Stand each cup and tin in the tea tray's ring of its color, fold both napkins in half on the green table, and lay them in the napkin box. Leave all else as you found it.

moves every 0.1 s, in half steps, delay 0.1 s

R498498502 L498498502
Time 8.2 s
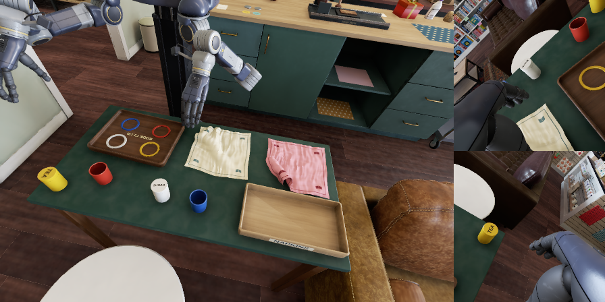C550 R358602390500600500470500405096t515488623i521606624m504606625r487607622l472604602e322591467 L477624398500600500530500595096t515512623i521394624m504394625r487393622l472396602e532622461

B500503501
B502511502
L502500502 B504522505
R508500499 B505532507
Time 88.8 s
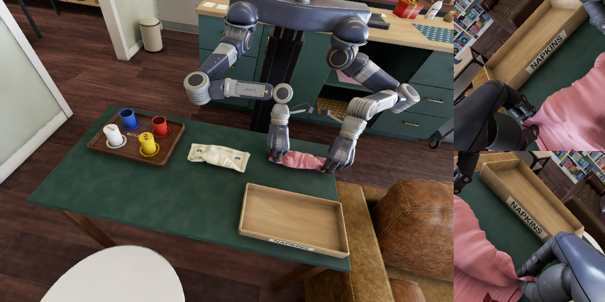C550 R559655374500600500501500400000t514535624i525547625m506550625r490543556l478542551e482612419 L604655364500600501542500591000t516459622i523446624m506447624r490457556l478458551e683614427

R489534453 L489534455
R490524459e502502500 L490524459
R492514469e502496498 L492514469
R495504485 L495504485
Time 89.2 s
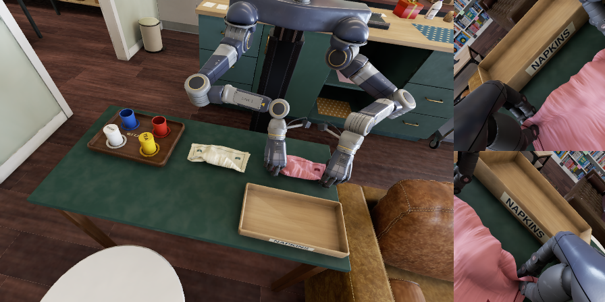C550 R556662364500600500501500400000t514535624i525547625m506550625r490543556l478542551e482614420 L602662354500600501542499591000t516459622i523446624m506447624r490457556l478458551e679617422

Rm499491496
hold
Rt503518494
Ri496493497m499492495
Rt502512496i498499499m499498497r500499502l500499501 Lt500495498i499502499m500501499r500501502l500501501
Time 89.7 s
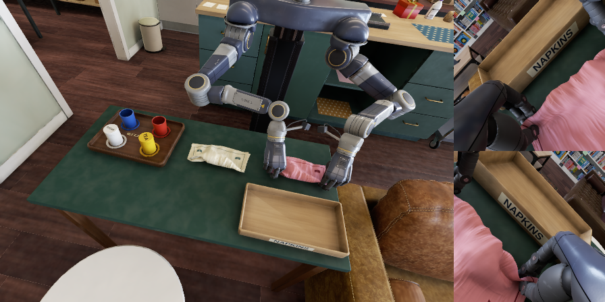C550 R556662363500600500501500400000t514535624i524546624m507550626r490543556l478542551e482614420 L601662353500600500541500591000t516459622i523446624m506447624r490457556l478458551e678617421

Rt502501499i501510501m500508499r500498506l501499502 Lt500506500i500494500m500493500r500501503l501501503
Rt502493500i501513500m500515500r500497506l501498507 Lt499513502i500489501m500487501r500502508l501503506
Rt501490501i500517501m500515501r500499507l501499505 Lt499515502i501488501m500488501r500501505l501502507
Ri500514500 Lt500510502i500493501
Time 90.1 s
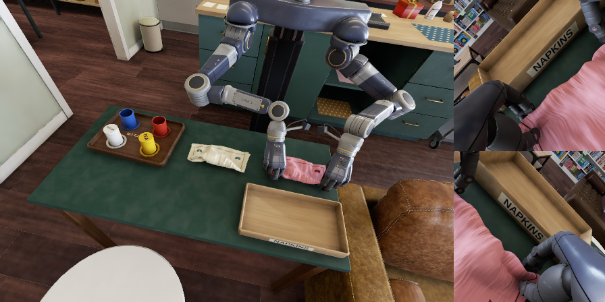C550 R556662363500600500501500400016t515531624i524559625m507563625r490540563l479540557e482614420 L601662353500600500541500591018t515469624i524436625m506436625r490459562l479461557e678617421

Rt500496500i500507500m500503500r500501503l500500502 Lt500504500i500498500r500500502
Rt500499500 Ll500500501
Lr500500502
Rl500499501
Lr500501501
Lr500501501
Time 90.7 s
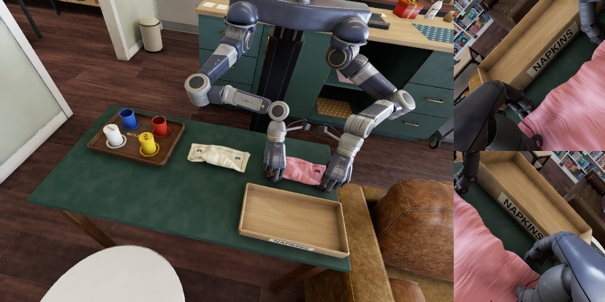C550 R556662363500600500501500400025t515527624i524566625m507566625r490541566l478539559e482614420 L601662353500600500541500591024t515473624i523434625m506433625r490460565l479461559e678617421

hold
R498496502 L498496500r500500501
R498478502 L498476500
R494454503 L496454503
R476436505 L477438506e494464469
R451434507 L453434509e476460450
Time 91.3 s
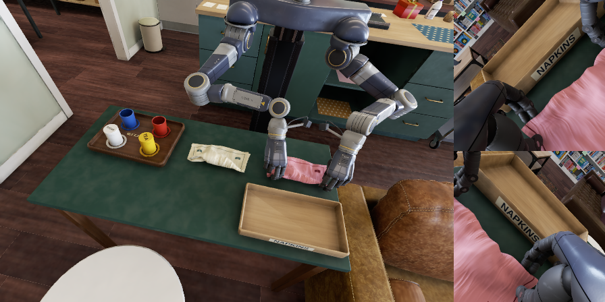C550 R556657363500600500501500400025t515527624i524566625m507566625r490541566l478539559e482612419 L601657353500600500541500591024t515473624i523434625m506433625r490460566l479461559e678615419

R423458513500502500500 L425456512e458476441
R405486516 L405484516500498500500e439490434
R397500518502502500500e429502565 L397500516e426496435
R397504518e434502572 L399502515500498500500e421496438
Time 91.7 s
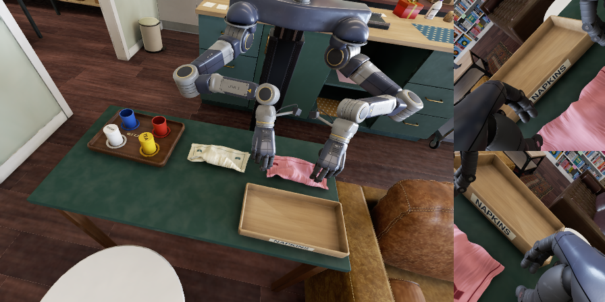C550 R538648365500600500500500400025t515527624i524566625m507566625r490541566l478539559e466609430 L583648355500600500541500591024t515473624i523434625m506433625r490460566l479461559e666609404

R397504518500502500500e441504574 L401504517500498500500e416498447
R399504517e450506577 L401504517500498500500e411498452
R399502517502502500500e455504576 L399502517e407496459
R399504517e463504574 L399502517500498500500e404494465
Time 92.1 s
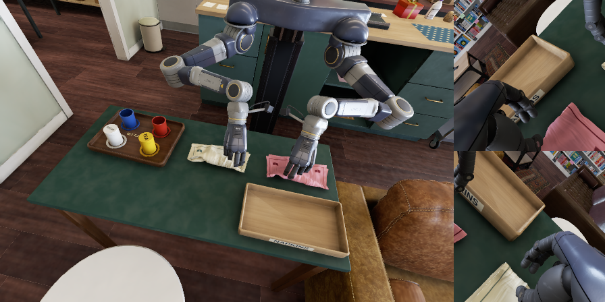C550 R515649369500600500499500400025t515527624i524566625m507566625r490541566l478539559e454610448 L561649359500600501539499592024t515473624i524434625m506433625r490460566l479461559e646608393

R399504515500502502500e469502573 L401504517e403494472
R399504515500502502500e475502570 L403504515500498500500e402494480
R401502517500502500500e480500567 L403502515e402494488
R407502516500502500500e487500560 L407502516500498500500e407494495
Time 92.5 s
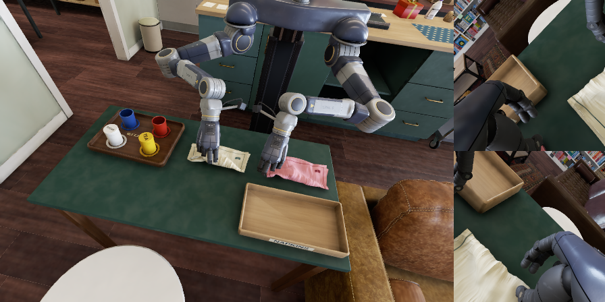C550 R495650371500600501497501400025t515527624i524566625m507566625r490541566l478539559e449610460 L541650361501600501538499592024t515473624i523434625m506433625r490460566l479461559e630607388

R425502512500502500500e492500542 L427502514e427496502
R449500510 L451500509e452498503
R476498505 L478498504e478500502
Le496500501
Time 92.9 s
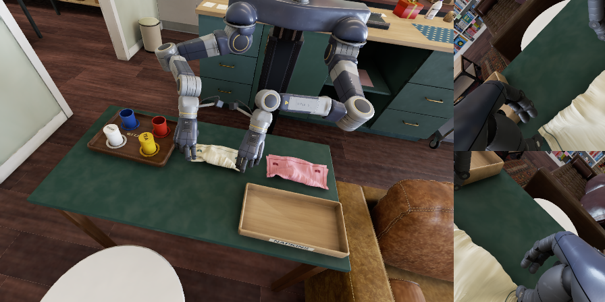C550 R478651374501600501496501400025t515527624i524566625m507566625r490541566l478539559e447610471 L524651364501600502537498593024t515473624i524434625m506433625r490460566l479461559e613606388

hold
L502500502
hold
hold
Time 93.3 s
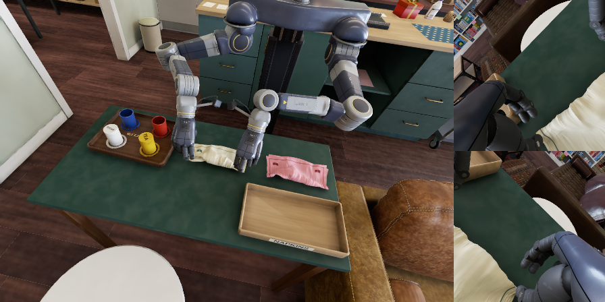C550 R477651374500600501496501400025t515527624i524566625m507566625r490541566l478539559e447610472 L524651364501600501537498593024t515473624i524434625m506433625r490460566l479461559e612606388

hold
R504498501 L504500501
hold
hold
